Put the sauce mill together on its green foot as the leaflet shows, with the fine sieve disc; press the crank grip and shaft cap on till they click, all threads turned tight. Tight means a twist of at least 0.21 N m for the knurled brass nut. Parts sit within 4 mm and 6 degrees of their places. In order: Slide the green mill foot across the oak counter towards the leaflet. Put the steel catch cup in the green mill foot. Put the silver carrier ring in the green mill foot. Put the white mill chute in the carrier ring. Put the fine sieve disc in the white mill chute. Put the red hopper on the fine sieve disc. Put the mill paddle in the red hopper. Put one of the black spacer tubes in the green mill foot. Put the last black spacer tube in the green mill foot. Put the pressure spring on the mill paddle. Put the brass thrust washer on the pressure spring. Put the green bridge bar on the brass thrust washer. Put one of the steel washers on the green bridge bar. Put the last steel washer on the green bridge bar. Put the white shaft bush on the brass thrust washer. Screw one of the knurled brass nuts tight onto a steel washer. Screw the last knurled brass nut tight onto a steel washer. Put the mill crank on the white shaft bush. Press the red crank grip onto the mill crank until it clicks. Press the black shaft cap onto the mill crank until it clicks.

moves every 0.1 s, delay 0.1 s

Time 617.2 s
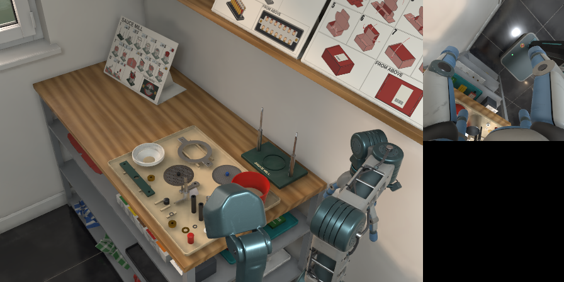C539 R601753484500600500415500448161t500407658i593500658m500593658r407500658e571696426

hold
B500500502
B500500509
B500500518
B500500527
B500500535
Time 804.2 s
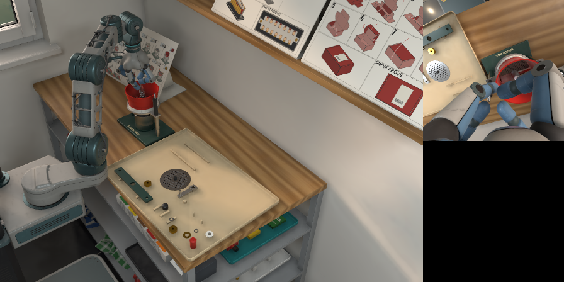C539 R429747643501600500547499588002t500500658i520500625m500521624r480500624e403691579

R517514458500512501500
R517516454500514501500
R518517452500514500500
R519517451500514500500
R520517452500514501500
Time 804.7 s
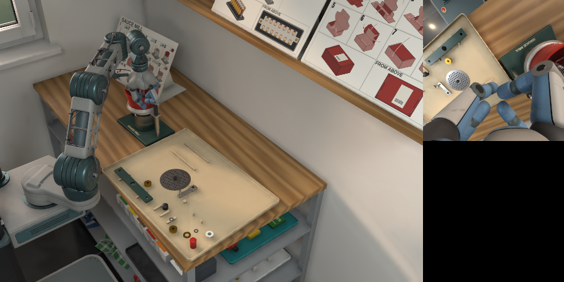C539 R438755621500600500566499575002t500500658i520500625m500521624r480500624e406699563

R520518452499515501500
R520518451499515500500
R520517452500514500500
R520517452500514500500
R520518452499514500500
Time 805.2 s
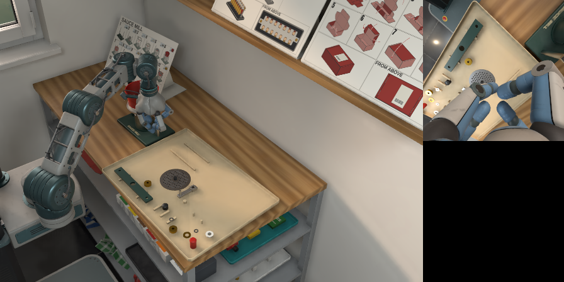C539 R448765596500600501583500556002t500500658i520500625m500521624r480500624e402709550

R520518451499515500500
R520517452500515500500
R519517452500514500500
R519518452499514500500
R520518452499514500500
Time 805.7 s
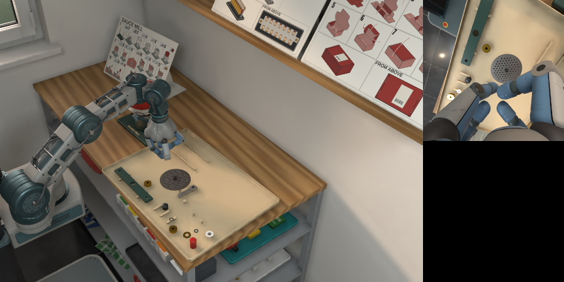C539 R459774570500600501595500532002t500500658i520500625m500521624r480500624e402718541

R520517452500514500500
R520517452500514500500
R519517452500515500500
R520517452500515500500
R520517452500514500500
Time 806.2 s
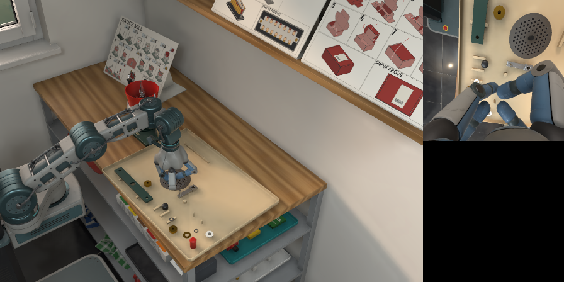C539 R469783545499600500600501506002t500500658i520500625m500521624r480500624e408727531

R520518453499514499500
R519518454499514499500
R517518458500513499500
R514518464500510500500
R508518479500506500500
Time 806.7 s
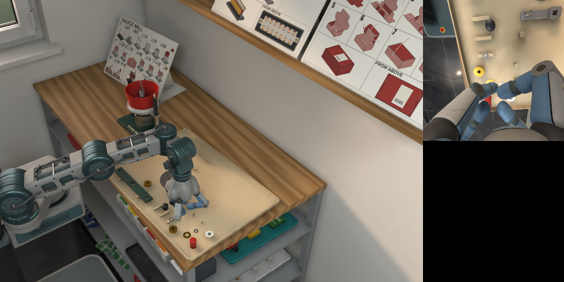C539 R479793520500600500598500480002t500500658i520500625m500521624r480500624e416736520

R503516493
R500510500
hold
hold
hold
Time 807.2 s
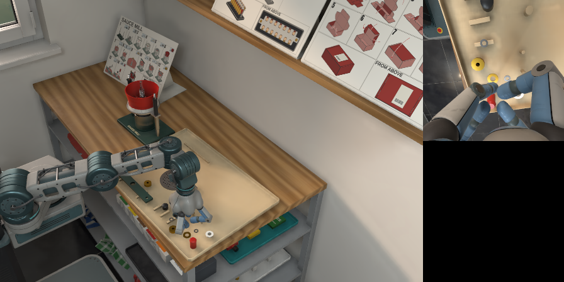C539 R481799515499600500597501475002t500500658i520500625m500521624r480500624e418743518

R500506500
R500512499
R500515499
R500515499500500499500
R500512499
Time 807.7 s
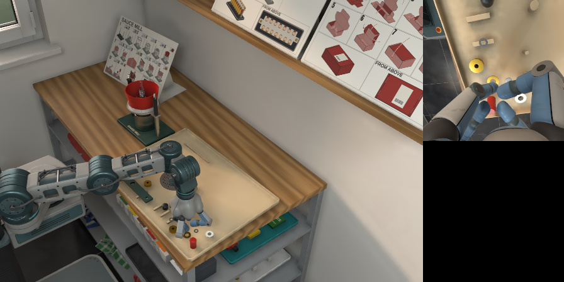C539 R482804515500600500597501475002t500500658i520500625m500521624r480500624e418747517

R499509499
R500507500
R500506500
hold
R500501500
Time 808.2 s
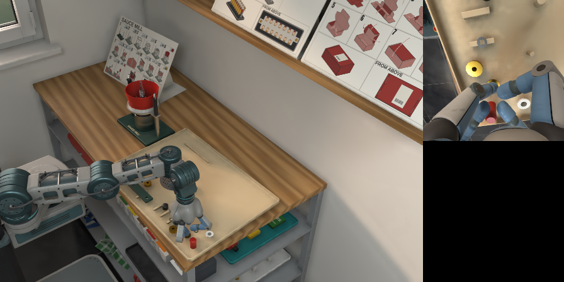C539 R482808514500600500597500475002t500500658i520500625m500521624r480500624e418752517

hold
hold
R498501507
R497501514
R497500518t500499500
R498500518t500498500
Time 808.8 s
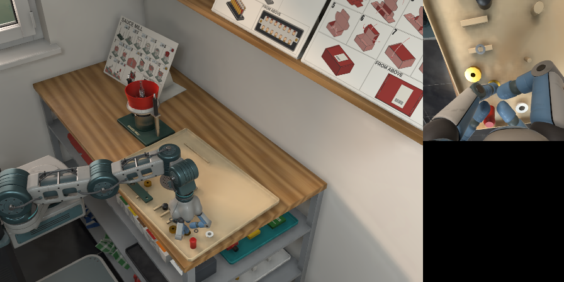C539 R481808518500600500597500475001t500501657i520500625m500521624r480500624e418752519

R499500517
R499500517
R498500518
R497500518t500501500
R497500517
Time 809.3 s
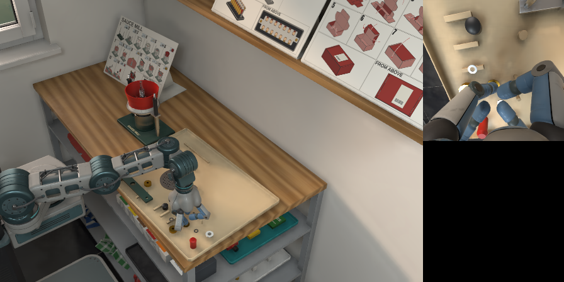C539 R480808527500600500597500475002t500500657i520500625m500521624r480500624e417752524

R498500517
R499500517
R499500518
R500500518
R502500518
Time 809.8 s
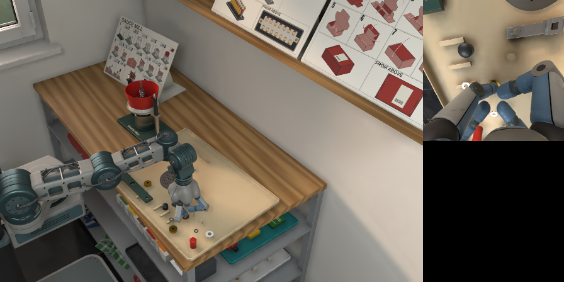C539 R479808536500600500597500475001t500501657i520500625m500521624r480500624e417752528

R503500515
R503500513
R502500508t500499501
hold
R501497500
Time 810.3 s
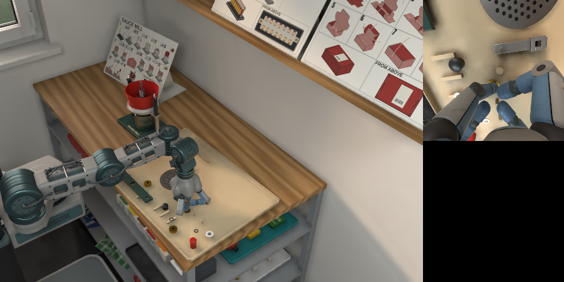C539 R480808543500600500597500475001t500501657i520500625m500521624r480500624e419752532

R500494500
R500490500
R500487500
R500485500
R500485500
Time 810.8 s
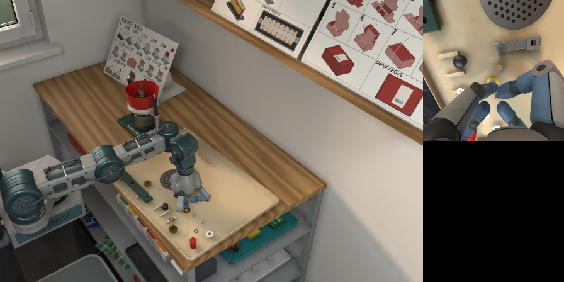C539 R480804543500600500597500475002t500500658i520500625m500521624r480500624e419749532

R500490500
hold
hold
hold
Rt500495501i504500505m500502504r496500505
Rt500473508i524500523m500515521r476500524
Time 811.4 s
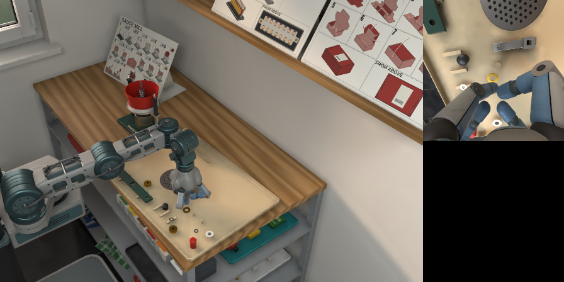C539 R480800543500600500597500475002t500500658i520500625m500521624r480500624e419744532

Rt500444509i565500530m500542534r439500532
Rt500426502i586500517m500560530r409500514
Rt500436494i579500496m500555516r421500497
Rr449500483
Rt500480493i522500487m500520497r477500485
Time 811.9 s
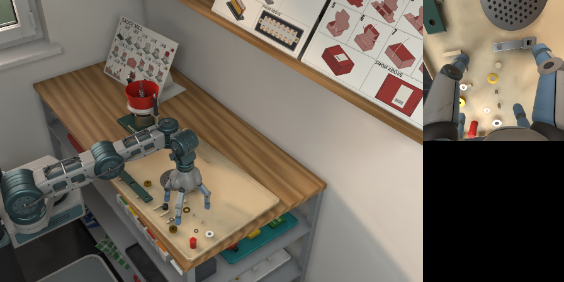C539 R480800543500600500597500475142t500420663i608500650m500580660r391500650e419744532

Ri511500491
hold
R500498500500499500500t500510499m500490499r498500498
R500494500500497500500
R500493500500495500500t500511499m500489499
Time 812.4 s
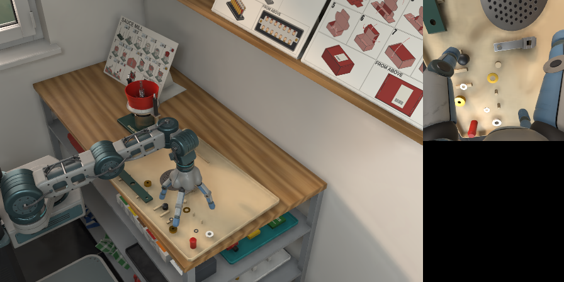C539 R480800543500600500597500476156t500413658i624500638m500588658r376500639e419744532

R500496500500491500500t500511499m500490499
R500498500499489500500t500512500m500489500
R500499500499488500500t500513500m500488500
R499499501500488500500t500513500m500488500
R499500500500488500500t500512500m500488500
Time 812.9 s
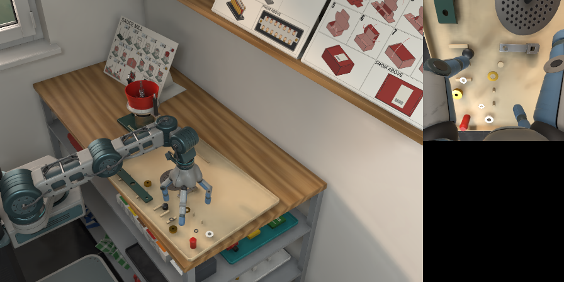C539 R480798543500600500600500494121t500431657i624500638m500571658r376500638e418742532

R500500500500488500500t500512500m500488500
R500500500500487500500t500512500m500488500
R500500500500487500500t500512500m500488500
R500500500500488500500t500512495m500488500
R500500500500488500500t500512486m500488496
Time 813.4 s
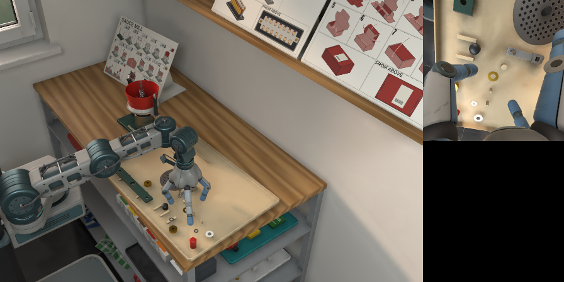C539 R480798543500600500598500517085t500450657i624500638m500554658r376500638e416742531

R500500500500488500500t500512477m500488487
R500500500500488500500t500512476m500489481
R500500500500488500500t500511483m500487474
R499500500500488500500t500511492m500489480
R499500500500488500500m500489487
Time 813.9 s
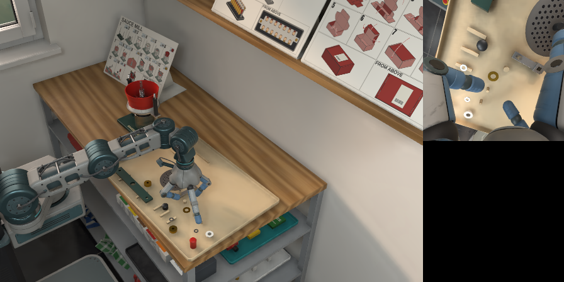C539 R480798543500600499592500539047t500469629i624500638m500535636r376500638e415741530

R500500500500488500500t500501499m500499499
R500500500500488500500t500504498i498500502m500496496r501500501
R500500500501488500500t500501500i501500500m500496499r500500499
R500500500501488500500t500503499i498500502m500494496r501500501
R500500500500488500500t500504497i494500505m500492495r505500504
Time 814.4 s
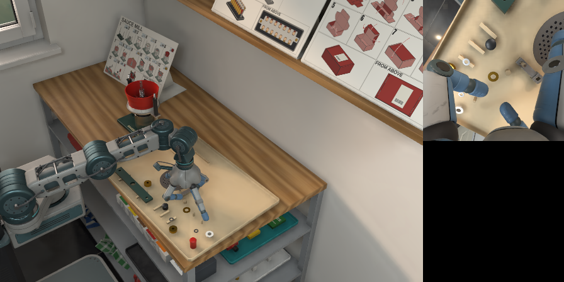C539 R480798543500600500581500559032t500476627i624500639m500527627r377500639e414742529

R500500500500488500500t500501500i500500499m500499500r499500500
R500500500500488500500t500498502i502500498
R500500500500488500500t500497502m500502503
R500500501500488500500
R499500500500488500500
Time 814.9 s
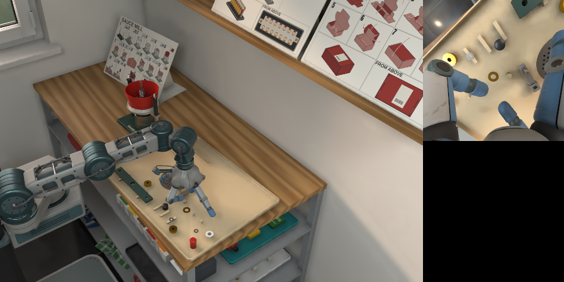C539 R480798543500600500566500575030t500476627i624500638m500524627r376500638e413742528

R499501500500488500500
R500501500500488500500e502502502
R500504500500490500500
R500509500500493500500
R500510499
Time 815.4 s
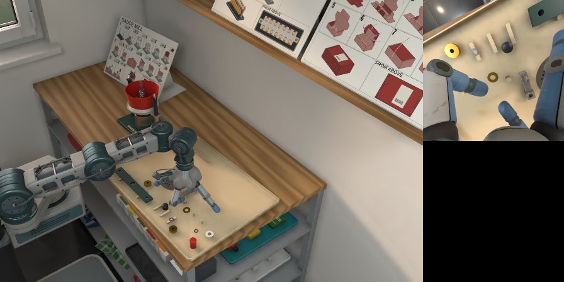C539 R480800543500600500549500587030t500475627i624500638m500525627r376500638e413743529

R500510500500499500500
R500507500e503507503
R500503500
hold
R500500500
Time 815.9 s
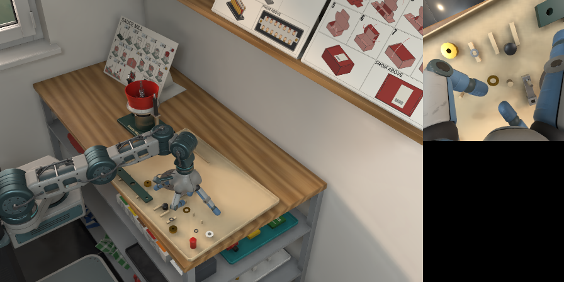C539 R480803543500600500547500588030t500475627i624500638m500525627r376500638e414747529

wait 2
R500499500
Re500498499
Re501500500
R500501500e500501499
hold
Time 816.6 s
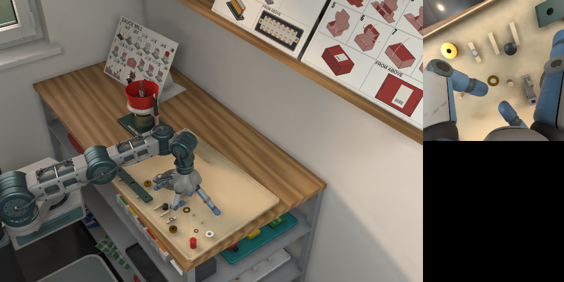C539 R480803543500600500547500588030t500475627i624500638m500525627r376500638e414747529

hold
hold
Re500500500
hold
hold
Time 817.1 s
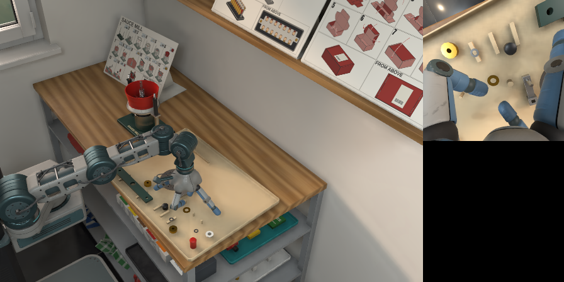C539 R480803543500600500547500588030t500475627i624500638m500525627r376500638e414747529

R500509500t500502500m500498500
R500518500t500501499i499500501m500498499
R500522500t500501500i500500501m500499500
R500522500t500501499i499500501m500498499r501500501
R499519500t500500501i501500500m500500501r501500500
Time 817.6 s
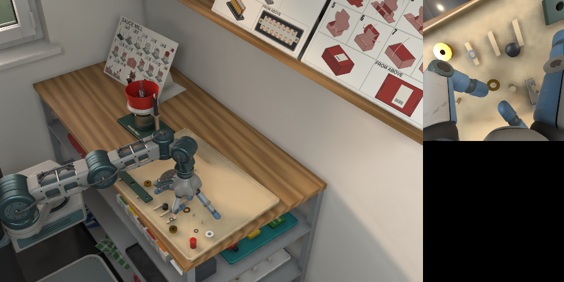C539 R480809543500600500547500588028t500477627i624500638m500523627r376500638e414753529

R500515500t500501500i498500501m500498499r501500501
R500510500i501500499m500500501r499500499
R500511500
R500514500i498500502r501500501
R499515500i497500503r501500501
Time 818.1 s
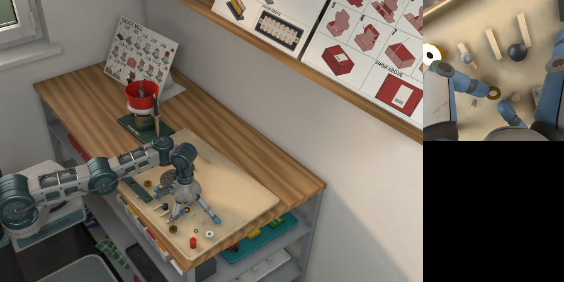C539 R480815543500600500547500588026t500478627i627500635m500522627r373500636e414759529

R499518500r502500502
R499520500i495500505r503500503
Rr505500505
R499518500r507500507
Rr508500508
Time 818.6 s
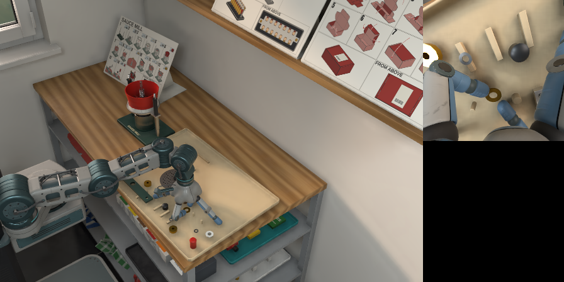C539 R480816543501600501547499588026t500478627i631500631m500522628r369500631e414761529

Rt500500501i489500511r509500509
Rt500504501i490500510m500495500
Ri492500508r507500508
Rt500505500m500495500r507500507
Rt500505500i493500507m500495500
Rt500500499m500499499
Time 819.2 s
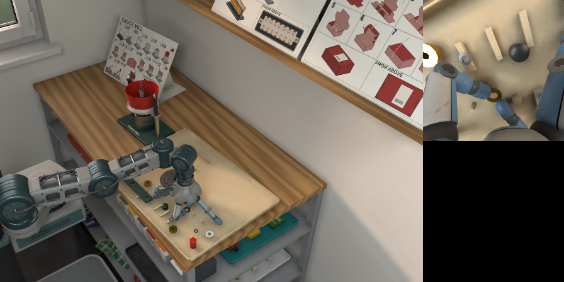C539 R480816543501600501547499588018t500482627i631500631m500518628r369500631e414761529

Rt500501498i492500508m500497497
Rt500502497m500495495
Rt500503498
hold
hold
R499512500
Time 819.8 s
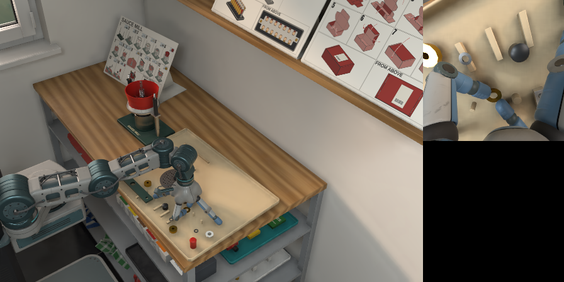C539 R480816543501600501547499588018t500481627i631500631m500518627r369500631e414761529

R499508500
R499503500
R499499500
R499495500
R500491500i493500507r507500507
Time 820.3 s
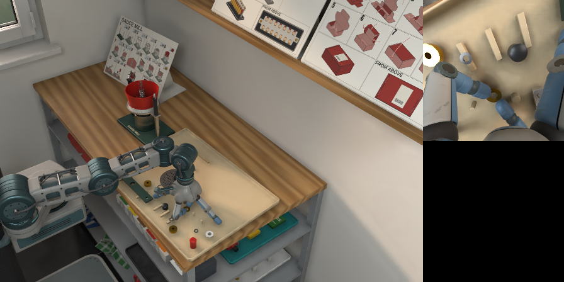C539 R480815543500600500547500588018t500481627i628500634m500518627r372500634e414759529

R500488500i494500506r507500507
R500483500i493500506r507500506
R500470500i493500506r507500506
R500457502i493500505r507500505
R496451511500497500500i493500505r507500505
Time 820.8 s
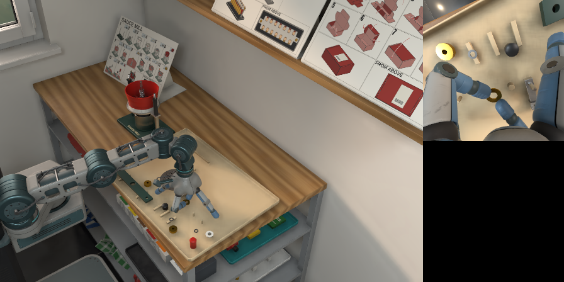C539 R480804543500600500547500588018t500481627i618500643m500518627r382500643e413750529

R490453523500494501500i493500505r507500505
R485462536500492501500i493500505r507500505
R482472544499490500500i493500505r507500505
R480479549499488500500i493500504r507500505
R479481550500487500500i493500504r507500504
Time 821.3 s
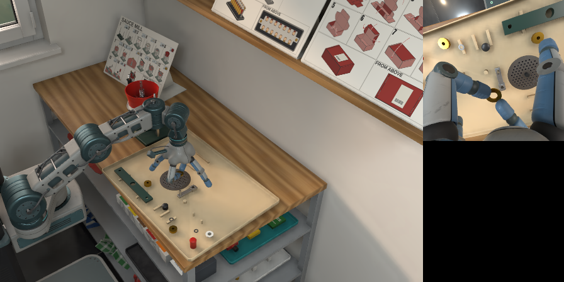C539 R473784559500600500535500594018t500481627i608500650m500518627r392500651e410728533

R480482550500487501500
R480481551500488501500i494500503r501500501
R480481551500488500500i495500503r502500501
R479482550501488500500
R479481550501488500500i497500501r499500499
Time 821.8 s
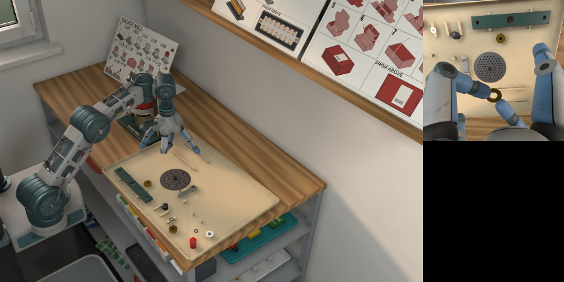C539 R462774586500600499512501599018t500481627i600500655m500518627r397500654e408717543

R480481551500487500500i499500500r500500499
R480482551500487500500r501500500
R479482551500488500500
R479481550501488500500i499500500r505500502
R480481551501487500500
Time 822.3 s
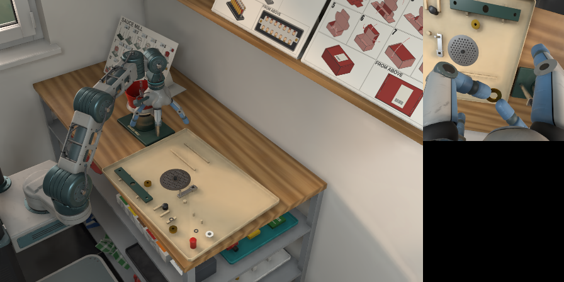C539 R451764613500600500490500599018t500481627i598500655m500518627r399500654e410708555

R480482550500487500500
R480482549500488500500e495481540
R484487538500491500500
R488492525500494500500
R493493516500496500500
